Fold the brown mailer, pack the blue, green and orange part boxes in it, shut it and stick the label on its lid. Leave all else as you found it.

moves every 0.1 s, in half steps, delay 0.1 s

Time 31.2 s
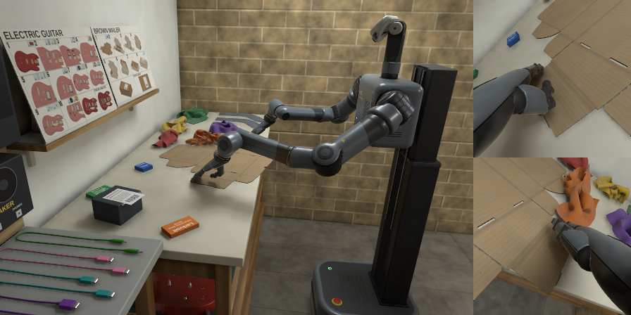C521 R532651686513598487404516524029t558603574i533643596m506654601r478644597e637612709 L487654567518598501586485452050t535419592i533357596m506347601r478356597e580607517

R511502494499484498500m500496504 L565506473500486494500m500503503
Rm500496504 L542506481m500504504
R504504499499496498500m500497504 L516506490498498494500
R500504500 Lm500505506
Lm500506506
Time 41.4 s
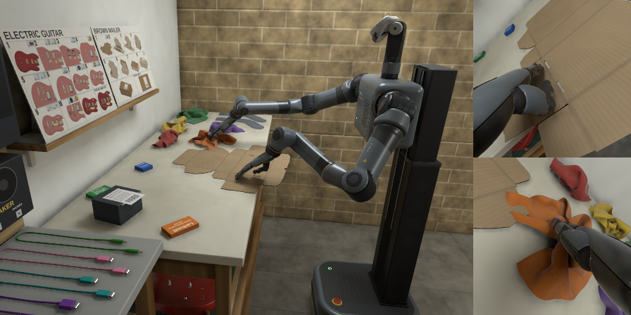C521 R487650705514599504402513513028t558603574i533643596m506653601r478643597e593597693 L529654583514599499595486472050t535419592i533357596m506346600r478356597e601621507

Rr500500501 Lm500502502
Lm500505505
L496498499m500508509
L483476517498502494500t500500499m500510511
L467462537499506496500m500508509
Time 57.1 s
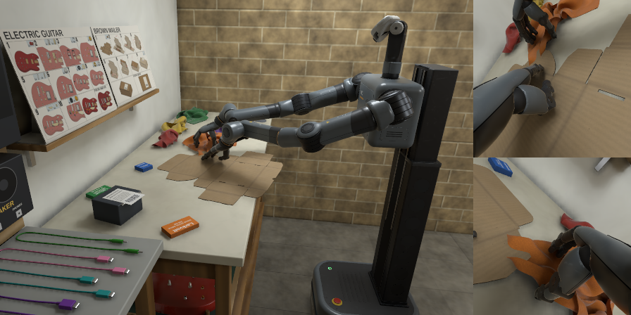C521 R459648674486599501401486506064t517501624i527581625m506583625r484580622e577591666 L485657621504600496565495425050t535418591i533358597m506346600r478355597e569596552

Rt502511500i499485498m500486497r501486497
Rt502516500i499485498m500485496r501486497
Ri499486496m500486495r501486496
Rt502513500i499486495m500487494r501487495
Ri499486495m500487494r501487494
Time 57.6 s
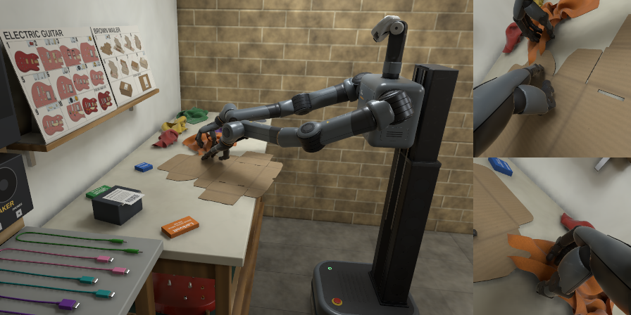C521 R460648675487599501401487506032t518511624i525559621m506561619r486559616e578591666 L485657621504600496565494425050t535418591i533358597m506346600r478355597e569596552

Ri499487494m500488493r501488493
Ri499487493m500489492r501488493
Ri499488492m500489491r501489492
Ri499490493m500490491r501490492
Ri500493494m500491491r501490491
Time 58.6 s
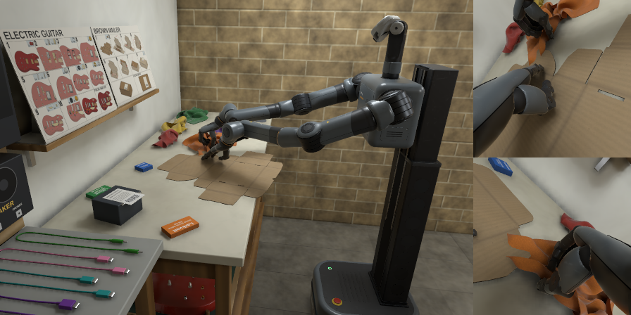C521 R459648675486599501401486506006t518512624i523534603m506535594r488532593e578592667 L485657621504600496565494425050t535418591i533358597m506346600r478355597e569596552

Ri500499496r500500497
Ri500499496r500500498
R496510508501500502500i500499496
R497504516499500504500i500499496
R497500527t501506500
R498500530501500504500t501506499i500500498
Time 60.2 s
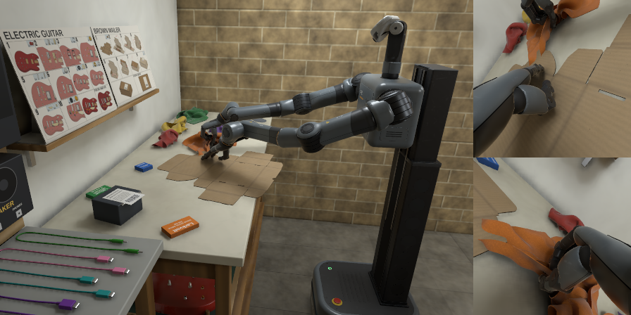C521 R460647687482598501402482505000t520521623i523532595m506535594r488532590e580593674 L485657621504600497565495424050t535418591i533358597m506346601r478355597e569596552

hold
R503504490501500496500t497490500i501510514m500511515r499511515
R508506480499500492500t497496501i503538530m500536531r497539531
R506508476499500492500t497501501
R501508474t499504501
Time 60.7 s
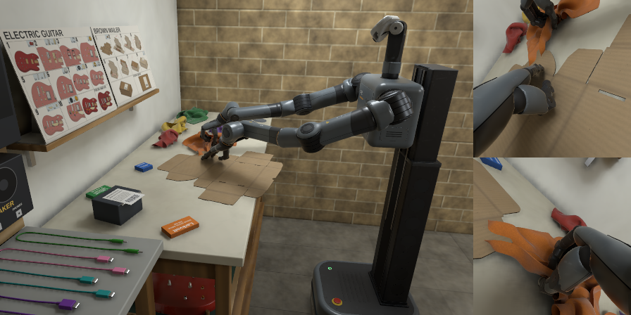C521 R462648684485599501401485506022t518516623i524553619m506555617r487554614e581594674 L485657621504600497565495424050t535418591i533358597m506346601r478355597e569596552

R498506471501500496500t499502500 L504518492
R498506471t500501499
R498506471499500496500t500495500i500498500m500498500r500499500
R499508475t501510498i499488498m500492499r501493500
R496504484t502521496i499483496m500490498r501489500
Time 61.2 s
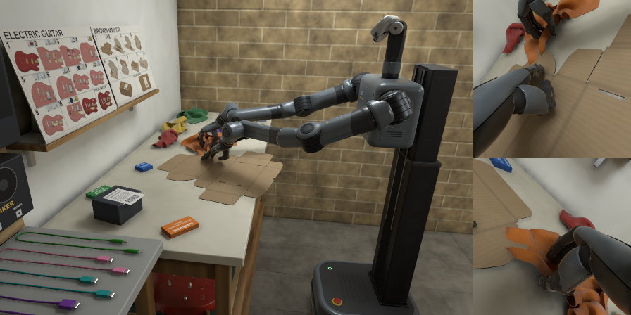C521 R462649676489599501401489505035t517518624i525569625m506569625r485570621e581595672 L485657621504600497565495424050t535418591i533358597m506346601r478355597e569596552

Rt500504500i500504500m500503500r500502500
hold
hold
hold
hold
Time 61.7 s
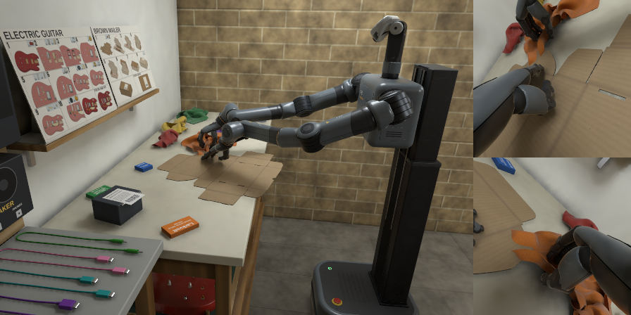C521 R462649674489599501401489505030t517524624i526570625m506571625r485571621e581595672 L485657621504600497565495424050t535418591i533358597m506346601r478355597e569596552

R496504501
hold
R496504501
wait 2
Rt500503500i500497500m500497500r500498500
Rt500505500i500495500m500495500r500495500
Rt500505500m500495500
Rt500504500i500495500m500495500r500495500
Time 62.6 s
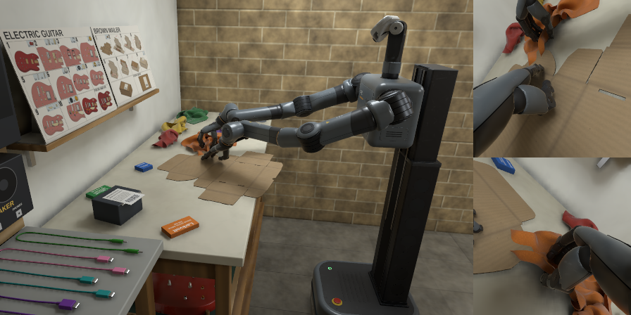C521 R462649675489599501401489505024t517526624i525567625m506567625r486568621e580595671 L485657621504600497565495424050t535418591i533358597m506346601r478355597e569596552

Rt500504500i500495500m500495500r500495500
Rt500504500i500495500m500495500r500495500
Rt500504500i500495500m500495500r500495500
Rt500504500i499495500m500495500r500495500
Rt500504500i499495500m500495500r500495500
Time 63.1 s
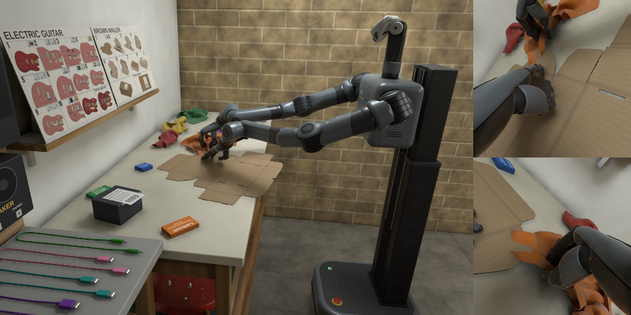C521 R462649675489599501401489505011t517532624i525560625m506560625r486560621e580595671 L485657621504600497565495424050t535418591i533358597m506346601r478355597e569596552

Rt500504500i499494500m500495500r500495500
Rt500505500i499494500m500495500r500495500
Rt500505500i499494500m500495500r500495500
Rt500505500i499493499m500494500r500495500
Rt500506499m500494499r500495500
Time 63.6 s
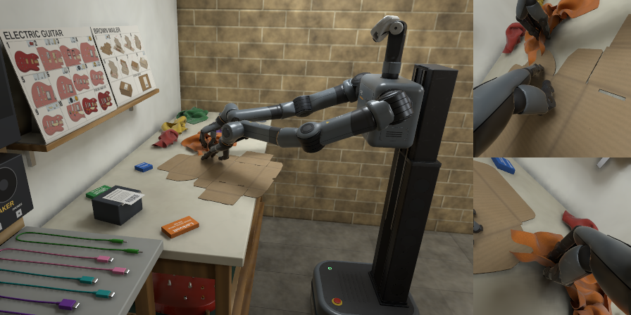C521 R462649675489599501401489505001t517537624i524554626m506554625r487553621e580595671 L485657621504600497565495424050t535418591i533358597m506346601r478355597e569596552

Rt500504499i500496499m500497499r500495500 L504518494
Rt501518494i499489496m500494497
Rt503531487i498481492m500490494
Rt505539480i498476489m500487493
hold
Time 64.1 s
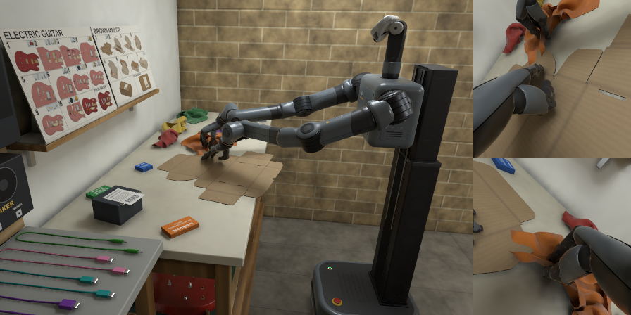C521 R462649675489599501401489505000t517537625i524550625m506553626r487547621e580595671 L485657621504600497565495424050t535418591i533358597m506346601r478355597e569596552

Rt505539480i498478489m500486492
hold
Rm500485492
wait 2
R498502511
R495502523
R496502529501500502500
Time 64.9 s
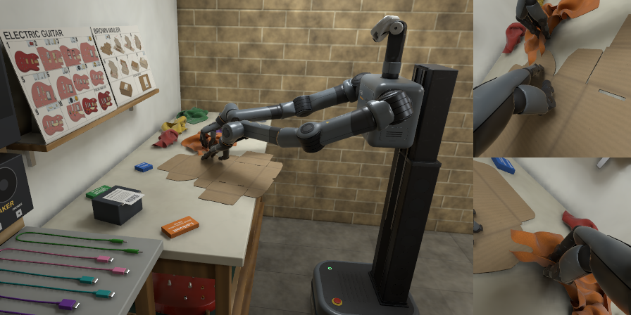C521 R462648676489599501401489505000t517537624i524549625m506554626r487547621e580594672 L485657621504600497565495424050t535418591i533358597m506346601r478355597e569596552

R496500529
R497500533
R498500537501502502500 L504518494
R499500532
R497502529
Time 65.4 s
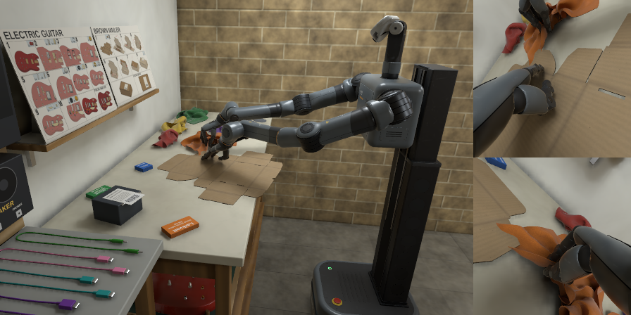C521 R462648684487599501401487506000t517537624i524549625m506553626r487547621e580593674 L485657621504600496565495424050t535418591i533358597m506346600r478355597e569596552

R495500527501500502500
R496500529
R498500524 L505516490m500512512
hold
hold
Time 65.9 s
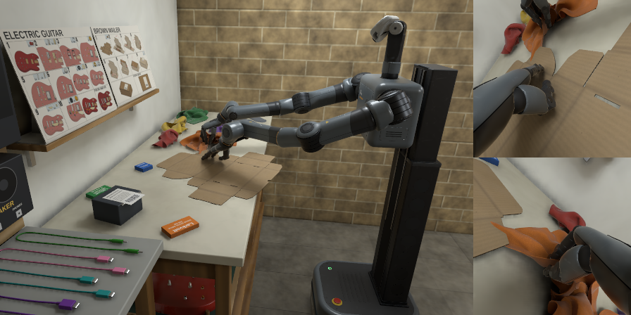C521 R461648689486599501401486506000t517537624i524550625m506553626r487547621e579591673 L485657621504600496564494424051t535418591i533358597m506345599r478355597e569596552

Lm500512512
Lr500498497
Lr500496494
Lm500511512
Lm500511512r500501501
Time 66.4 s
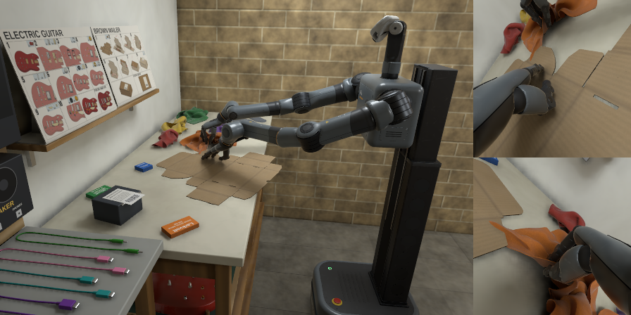C521 R461647689486599501401486506000t517537624i524550625m506553626r487547621e579591673 L485657621505600496564494424051t535418591i533358597m506344598r478352592e569596553

R500502506 Lm500510511r500503504
R502500516501500502500 Li500500499r500504505
R503498526501500504500 Lm500511512
R502496529499500504500
R502496529499500504500 Lr500501502
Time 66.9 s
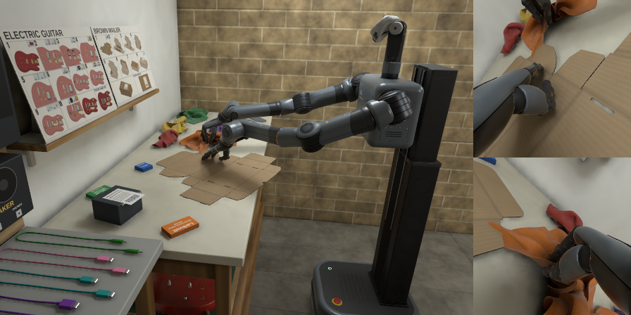C521 R462647692483599501402483505000t517537624i524550625m506553626r487547621e581592676 L485657621505600496564494424051t535418591i533358596m506344597r478355596e569596553

R503496531501500504500 Lr500502502
R503498531501500504500 Lr500502503
R503496531499500504500 Lm500512512r500503503
R503496531499500504500e508498523
R502498529501500504500 Li500500501m500511512r500499499
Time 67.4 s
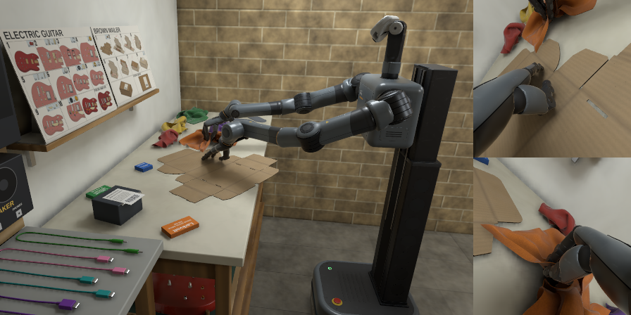C521 R462645698479598501402479505000t517537624i524550625m506553626r487547621e583593680 L485657621505600496564494424051t535418591i533357596m506345598r478356598e569596553

R503498531501500504500 Lm500509510r500499498
R503498531499500504500 Lm500507508r500498497
R502498529501500504500 Lm500507508r500497495
R501498521 Lm500506508r500499498
Li500501501m500505507r500501502
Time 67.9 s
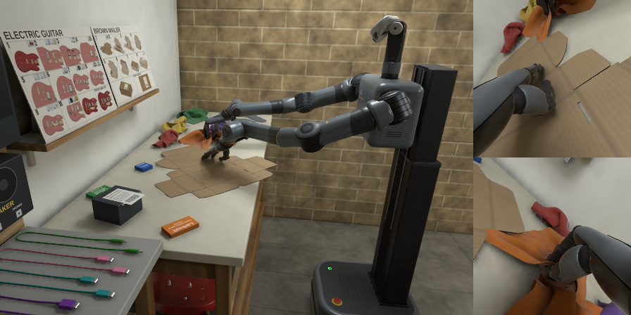C521 R463645704476597502403476505000t517537624i524550625m506553626r487547621e584593683 L485657621505600496564493424052t535418591i533356596m506342595r478353593e569596553

Li500502502r500503504
Li500503503m500509511
Li500504504m500511513r500503504
R498502507 Lt500500499i499504504m500511513r501505505
R499500515501502502500 Li500504504m500511513r501506507
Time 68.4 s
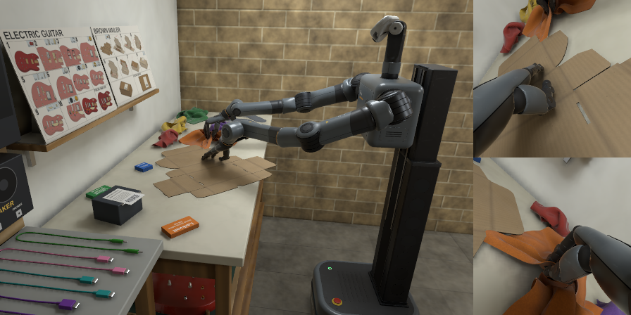C521 R463645704476597502403476505000t517537624i524550625m506553626r487547621e584592682 L485657621505600496564493424051t535419591i533358597m506343596r478355596e569596553

R500498523499502504500 Li500503503m500511513r501506506
R502500529499500504500 L503516490i500501503m500512513
R503500531501500504500 Li500502503r500503504
R503498531501500504500 Lt500500501i500501502m500511512r500501501
R501500527501500504500 Li500499498m500512512r500499499
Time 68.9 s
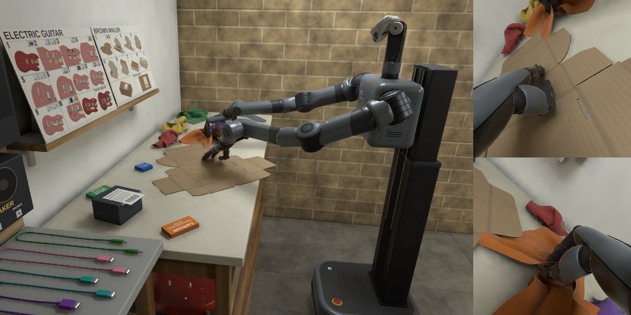C521 R463644709472596501404472505000t517538624i524550625m506553626r487547621e584592684 L485657621504600496564494424050t535419591i533359599m506345599r478357599e569596552

R501500521 L503518490t500500502i500497496r500498497
Li501496494r500496496
R500500513 Li500497496r500496495
Li500499500r500499499
R499500509 Li500501502m500512512r500501500
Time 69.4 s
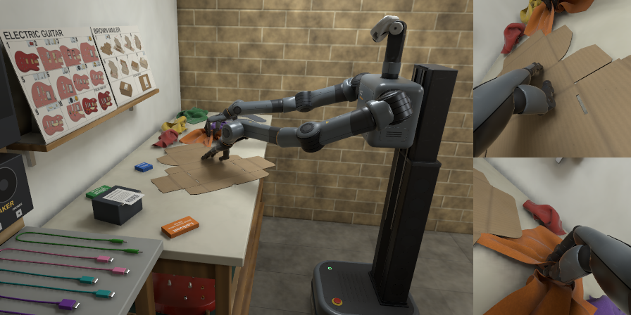C521 R463644711471596502404471505000t517538624i524550625m506553626r487547621e584592684 L485657621505600496564494424052t535419593i534355593m506344598r478354596e569596553

Lt500500499i500502503r500498497
Lm500511512r499496494
R498500507 L502518489t500500498m500510511
L504526488m500509510r499496494
R498498507 L507534489m500509511r500497495
R496490512 L507532489i500500499m500509511r500496494
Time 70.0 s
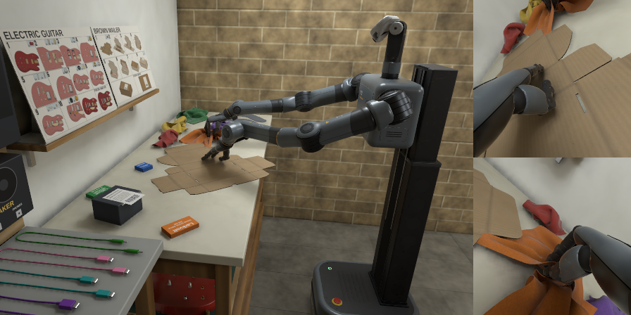C521 R463644711471596502405471505000t517538624i524550625m506553626r487547621e584591684 L485658621504600496564495424053t535418591i533356595m506343595r478354595e569597552

R493482515 Li500500499m500509511r500496494
R490480519 Lt500500501i500501501m500511513r500496494
R491478522 Li499505506r500496494
R495474523501500502500 Li499509510m500511513r500496494
R495474523 Lt500501504i499509511m500511514r500501501
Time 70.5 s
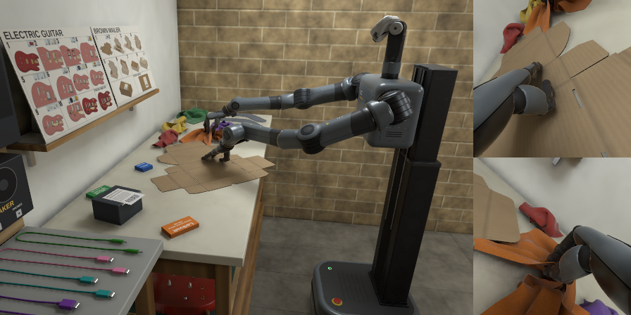C521 R462639713471596502405471505000t517538624i524550625m506553626r487547621e582587683 L485659622504600497564496423055t535418591i534354592m506340591r477349588e569597552

R494478525501502502500 Lt500501503r501504506
R494478524 Lt500501501
R496486518 Lt501502503i499511511m500511513
Lt501503504m500511513r500498498
Lt501502503i499511511r500497495
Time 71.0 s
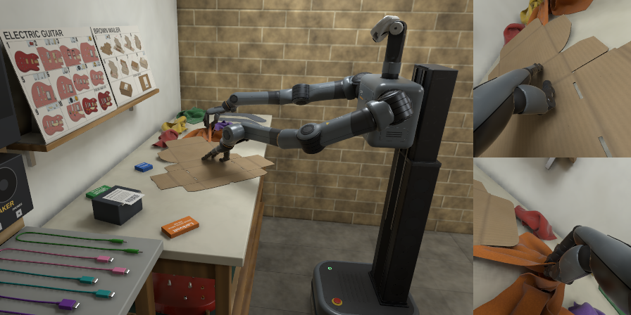C521 R461634716469595501405469505000t517538624i524550625m506553626r487547621e579582680 L485659622504600498564496423054t535419593i533356595m506342594r478352593e569597552

Lt500503504r500496494
Li499509510r500502503
Lt500503505i499508509m500509511r501506507
Lr501505507
Lt499503505i499510510r500503504
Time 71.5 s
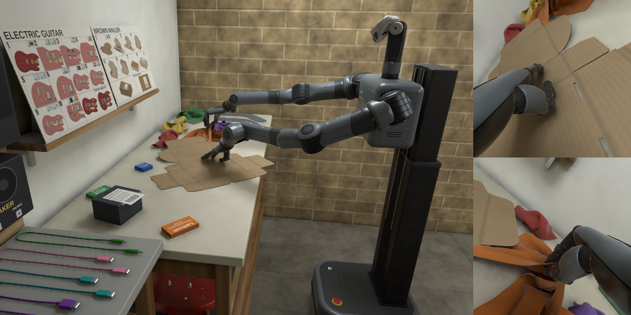C521 R461634716469595502405469505000t517538624i524550625m506553626r487547621e579582680 L485658622504600498564496424053t535419594i533357596m506342595r478353594e569597552

R498500501e511518517
R502494487501500497500e532546537
R506490476
R507488466501502496500
R507488449500500494500 L505528485
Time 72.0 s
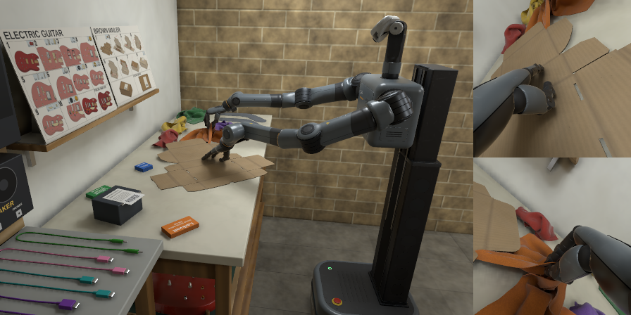C521 R463633712471596502404471505000t517539624i524550625m506552625r487547621e586591687 L485658622503600498565496424053t534420595i533358597m506343596r478354595e569597552

R506484439498500494500 L505520485
R503476444498500494500 L505496485
R500466451499500492500 L505470485
R499462456499500492500 L504450492t501497492i501496495m500505506r500500499
R502464463500500494500 L504446499i501490488m500502503r500500499e487472492
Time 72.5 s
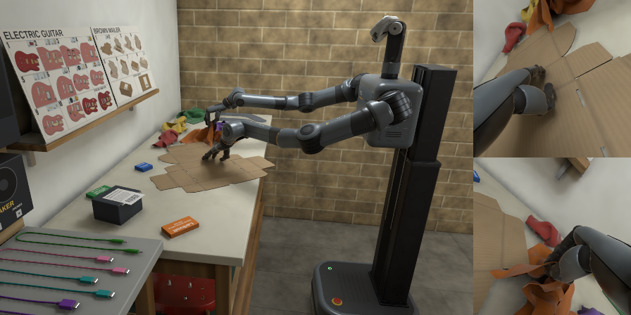C521 R464626698477597502403477506000t516540624i524550625m506552625r487547621e588593689 L486654620507600495565492425048t534422598i532365604m506350604r478355597e568595549

R506480481 L504466501i501492491m500498498r500501500
R502494495 L503490501t500499496i500498498m500497497
R501500504 L501500504t499500499i500501503r500500501
hold
L500500500t500500501
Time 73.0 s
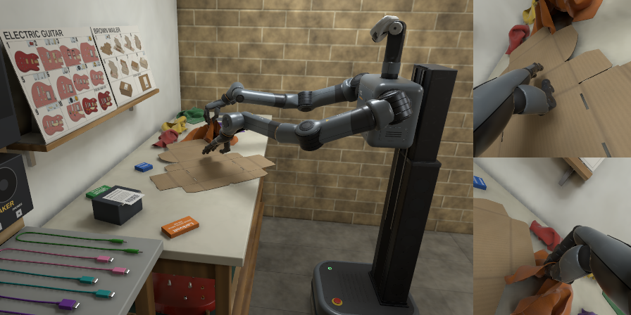C521 R465622694479598502402479506000t516540624i524550625m506552625r487547621e587592689 L486648620508599493565490425050t535418589i533356595m506347602r478355597e567593548

Lt500500503
hold
R499500498 Lt500501503
R501500497
R502498495 L501500497
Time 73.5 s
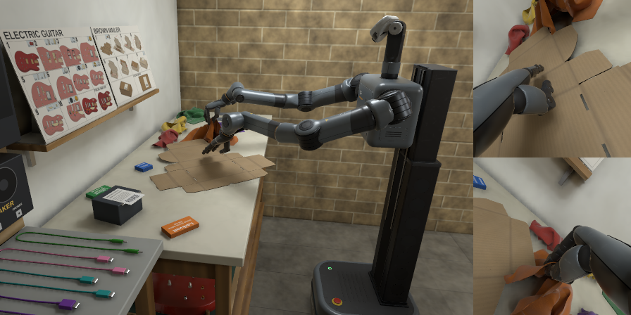C521 R465622694479598502402479506000t516540624i524550625m506552625r487547621e587592689 L486648620508599493565490425050t535419592i533357596m506347602r478355597e567593549

L501500497
hold
Lt500500499
hold
Lt500499499
R504498501 Lt500499499 B502500500
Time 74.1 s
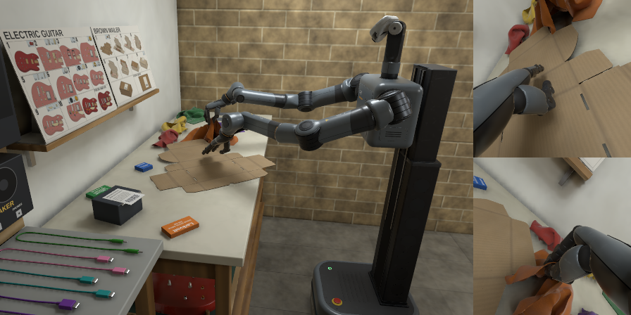C521 R465622693479598502402479506000t516540624i524550625m506552625r487547621e588593689 L486648620508599493565489425050t535419592i533357597m506347602r478355597e567593549

R510498499 B504500500
R513500500 Lt500500499 B506500500
R515500499 B508500500
R518500498 B510500500
R522500496 Lt500500501 B512500500
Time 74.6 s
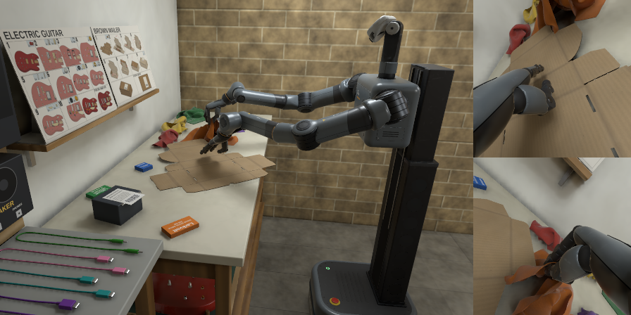C521 R465622693479598502402479506000t516540624i524550625m506552625r487547621e588595693 L482648620508599493565490425050t535418591i533357597m506347602r478355597e563593549

R526500497 B513500500
R527500499 B514500500
R529500498 Lt500500501 B514500500
R531500497 B515500500
R530500496 B516500500
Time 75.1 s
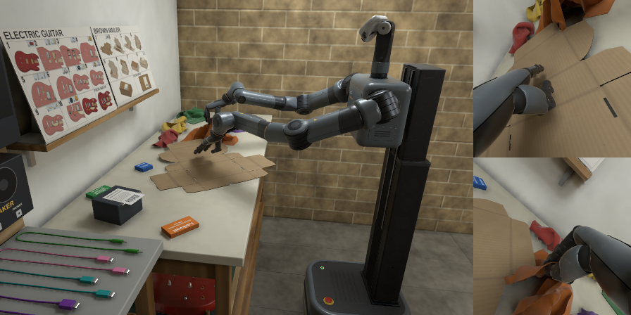C521 R465622693479598502402479506000t516540624i524550625m506552625r487547621e587599698 L475648621508599493565489425050t535418592i533357597m506347602r478355597e555593550

R529498498 B516500500
R529500498 B515500500
R529500498 B514500500
R529498498 Lt500500499 B513500500
R526498497 B513500500
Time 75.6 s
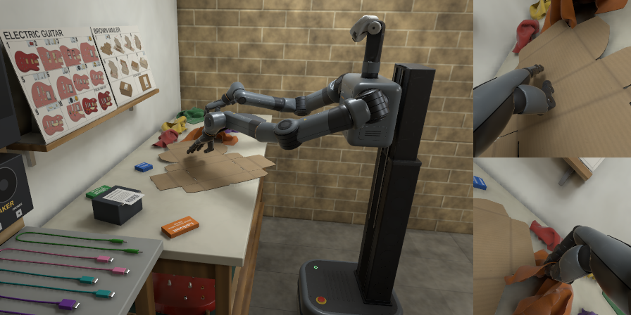C521 R465622694479598502402479505000t516540624i524550625m506552625r487547621e586602703 L466648622508599493565489425050t535418592i533357597m506347602r478355597e547593550

R522500496 B512500500
R518500498 B510500500
R515498499 B507500500
R513498500 B506500500
R510498499 B504500500
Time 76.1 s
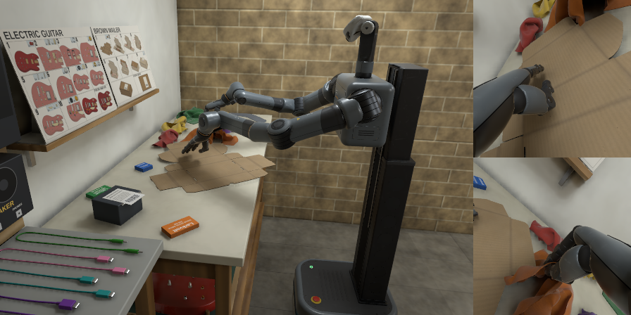C521 R465622694479598502402479505000t516540624i524550625m506552625r487547621e585603706 L461648622508599493565489425050t535418592i533357597m506347602r478355597e542593551

hold
R502500499
Lt500500501
hold
hold
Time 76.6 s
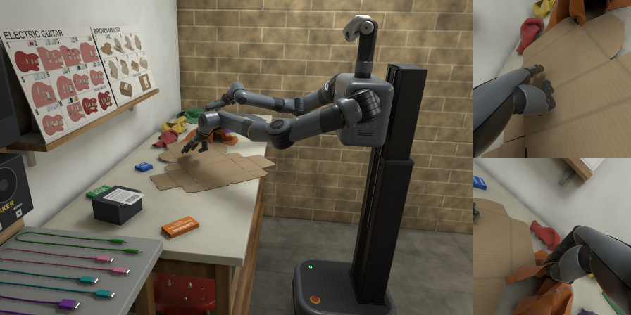C521 R465622694479598502402479505000t516540624i524550625m506552625r487547621e585604706 L461648622508599493565490425050t535419592i533357597m506347602r478355597e542593551

hold
R502496493 L526504537501492502500
R504492488499500498500 L552506575503484501500
R503490486 L565506592503480501500t500500499
R503490486499500498500 L564506590503480501500
R503492486 L562508590503482501500
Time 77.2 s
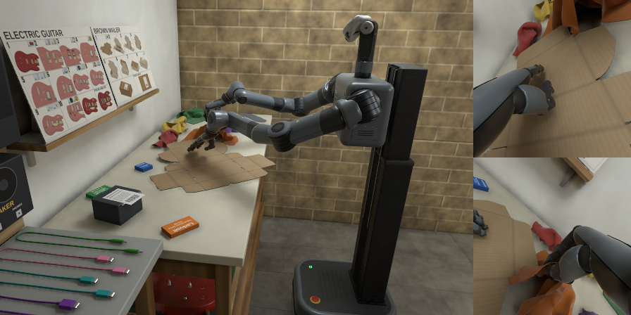C521 R465620691480598502402480505000t516540624i524550625m506552625r487547621e584603706 L472649638508600495574491433050t535418592i533357597m506347602r478355597e545598556

R501492485499500498500 L555512582501482504500
R501492485499500498500 L535530557501488502500
R503492486499500498500 L511546530r500500499
R503490486499500498500 L500550511
R501486485499500498500 L502546499499500498500i500499498r500500499
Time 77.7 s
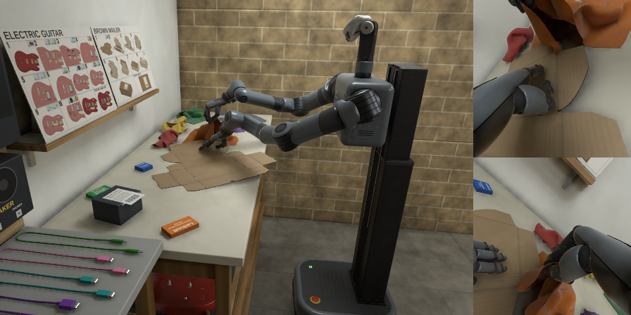C521 R466619687482598501402482505000t516540624i524550625m506551625r487547621e583603705 L481655654505600498581494442053t535418592i533356595m506343596r478355597e549601567

R500480487 L504538494i500498497m500506507r500502502
R499474492 Lt501502504m500510512r501504506
R496472495 Lt501502505i500503503r501506508
R496468495 L502526493i499506507r501508509
R500466494 Lt501502505i499509510m500511513r501509510
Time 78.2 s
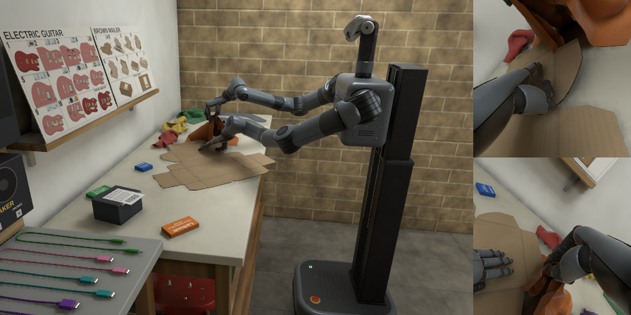C521 R467615685483599502402483505000t514540623i524549625m506551624r487547621e581602705 L480658655501600501582500442054t535418592i534354592m506341593r478353595e550603565

R500468494 Lt501503505i499509510m500511513
R498466494 Lt501504506i499507509m500511513r501509509
R498464494
R496468495
Lt499498492i500501500m500505507r500499499
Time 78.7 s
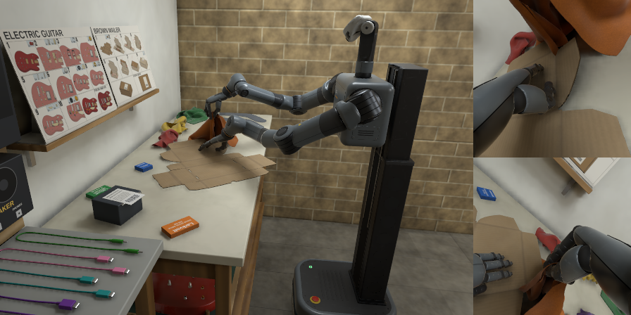C521 R468611684484599502401484505000t514539624i524549624m506551624r487547621e580601705 L480657655499600502582502442053t536420597i533357596m506343596r478357598e550603564

Lt498498492i500498497m500507509r500498498
Li500498496r500498498
Lt498500497i500504504m500511514r500502503
Lt500500498i499509511m500511514r501507508
Lt500500497i499508510m500510514r501508510
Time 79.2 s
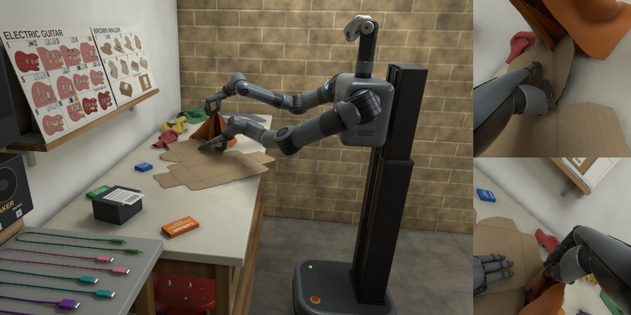C521 R468610684484599502402483505000t514540624i524549624m506551624r487547621e580600705 L480657655499600503582502443056t534418588i534352589m506339591r478352592e550604564

Li499506508m500511514
Li499506508m500511514r501509510
Li499505507r501507508
Lr501505506
Li499506508
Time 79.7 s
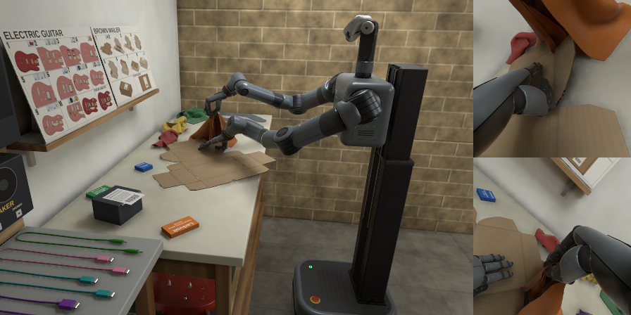C521 R468610684484599502402484505000t514539624i524549624m506551624r487547621e580600705 L480657655499600503582503443054t534418585i534354592m506341593r478354595e550604564

Li499508509m500511513r500504505
Li499510512r500503503
R497492503 Li499510512r500501501
R495512515 Li499511512m500511514r500500499
R492530526 Li499507508m500511513r500502502
R493542532 Li500502503m500511513r500503503
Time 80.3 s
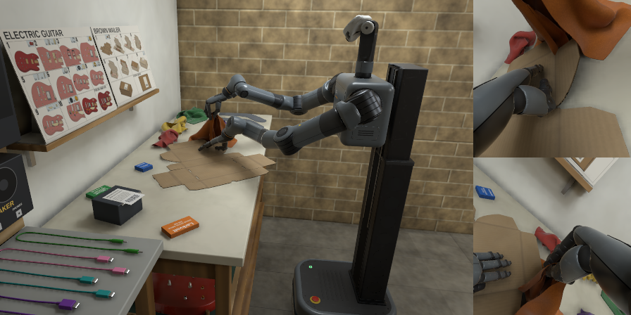C521 R467614687482598501402482505000t514540624i524549624m506551624r487547621e582602705 L480658655500600503582502442052t534418585i534356595m506342595r478354594e550603565

R496554536 Li500502502m500511513r501505506
R497556539 Li500500499m500511513r501506507
R499556539 Li500499498r501507509
R499558539 Li500500499m500511513r501508509
R499560539 Li500501501r501509509
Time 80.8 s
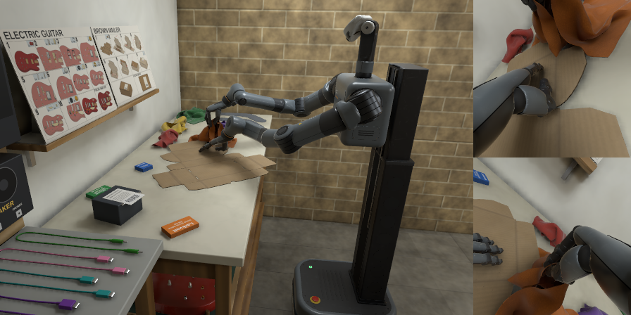C521 R467628697482598501402482505000t514540624i524548624m506551624r487547621e586605706 L481658655501600500581499442052t534418585i534356594m506343597r478355597e550603566

R499558539 Lm500511513r500504504
R500558536 Li500501502m500510512r500503503
R500556536 Lm500509510
R499548532 Lm500506507r500503503
R498528518 Li500501501m500503503
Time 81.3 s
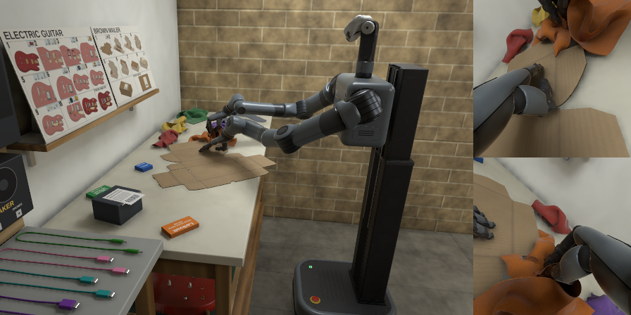C521 R467643706483598501402483505000t514540624i524548624m506551624r487547621e588608705 L481658655501600500581499442051t534418585i533357596m506344598r478356597e550603566

Li500501501m500499498r500503502
Li500502502m500496495r500503503
Lm500496493
Li500504504m500496493r501505507
Li499505506r501505507
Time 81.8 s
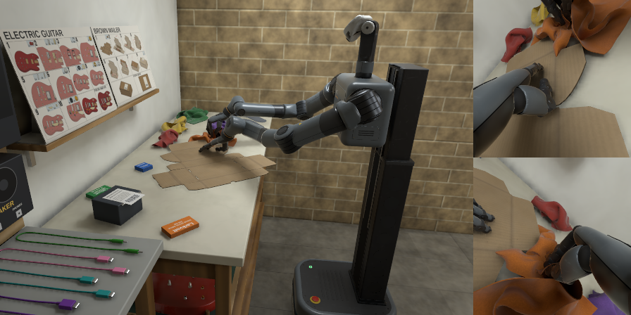C521 R467643707482598501402482506000t514540624i524548624m506551624r487547621e588608705 L481659654502600500581498442053t534418585i534356594m506341593r478354594e550603566

R495506504 Li499507508
R493506505 Lm500498497r501509510
Li499507509m500499498r501508509
Li499508509m500502503r501507507
Lm500506508r501505506
